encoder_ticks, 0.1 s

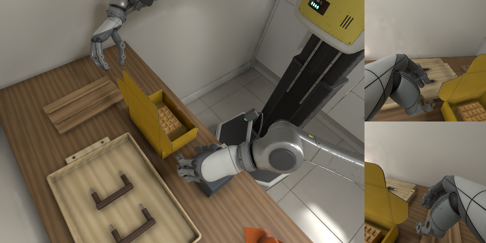R joints 33 50 -26 93 70 -46 25, 738 -293 191, 8 54 -84, 98 13 18, 38, tips 14 22 134, 25 76 135, 7 76 135, -11 78 131. L joints 40 50 -52 109 35 -42 90, 692 121 195, 7 -67 -74, -99 -11 0, 36, tips 14 -24 134, 25 -76 136, 6 -77 135, -11 -77 131. Torso joints 862. Base. Camera 880 317 751, -33 -44 -83, -85 52 7
2418,2622,1758,3106,2846,1522,2336,38,14,22,134,25,76,135,7,76,135,-11,78,131,2503,2621,1454,3283,2447,1568,3074,36,14,-24,134,25,-76,136,6,-77,135,-11,-77,131,862,0,0,2048

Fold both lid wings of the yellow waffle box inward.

2473,2601,1756,3013,2955,1463,2334,34,14,24,134,25,77,135,6,76,135,-11,78,131,2537,2596,1437,3231,2482,1587,3038,36,14,-24,134,25,-76,136,6,-77,135,-11,-78,131,862,0,0,2048
